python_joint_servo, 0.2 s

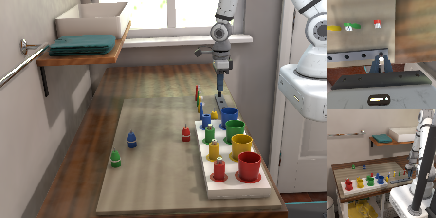R joints 23 30 137 -1 12 -22, 383 -140 63, 0 -1 -100, 0 -100 1, 13. Torso joints 564. Base. Camera 606 1225 570, 0 -92 -40, -100 1 -4
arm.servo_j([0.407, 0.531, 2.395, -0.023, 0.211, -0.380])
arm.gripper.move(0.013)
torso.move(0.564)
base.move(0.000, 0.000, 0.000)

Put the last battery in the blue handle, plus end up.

arm.servo_j([0.404, 0.480, 2.401, -0.018, 0.256, -0.382])
arm.gripper.move(0.000)
